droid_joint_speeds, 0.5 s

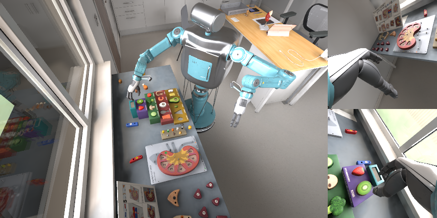R joints 65 35 -44 92 35 -86 43, 627 -251 161, 0 0 -100, 99 -15 0, 44, tips 15 18 124, 24 76 126, 6 76 125. L joints 42 82 -18 125 64 -83 52, 459 406 243, 0 0 -100, -96 -26 0, 96, tips 15 12 123, 21 -106 124, 4 -106 125. Torso joints 269. Base. Camera 1118 420 1032, -47 -39 -79, -60 80 -4

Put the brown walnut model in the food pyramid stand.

[-0.32, 0.47, 0.19, 0.25, -0.04, -0.08, 0.44, 0.54, 0.000, 0.000, 0.000, 0.000, 0.000, 0.000, 0.000, 0.000, 0.000, 0.00, 0.00, 0.00, 0.00, 0.00, 0.00, 0.00, 0.00, 0.000, 0.000, 0.000, 0.000, 0.000, 0.000, 0.000, 0.000, 0.000, 0.001, 0.000, 0.000, 0.000]
